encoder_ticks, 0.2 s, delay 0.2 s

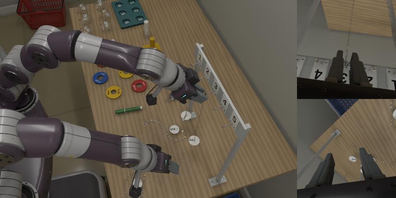R joints 2 9 20 105 10 19 -76, 516 -194 1058, 46 4 -88, -81 43 -41, 52. L joints -28 42 -4 57 -22 49 36, 653 -51 1199, 65 -2 -76, 2 100 -1, 17. Torso joints 717. Camera 421 -480 1875, 10 55 -83, 98 -22 -3
2072,2147,2279,3241,2159,2260,1187,52,1733,2526,2003,2702,1801,2606,2453,17,717

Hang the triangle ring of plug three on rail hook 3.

2072,2147,2279,3241,2159,2261,1187,52,1738,2542,2003,2688,1803,2600,2449,16,717
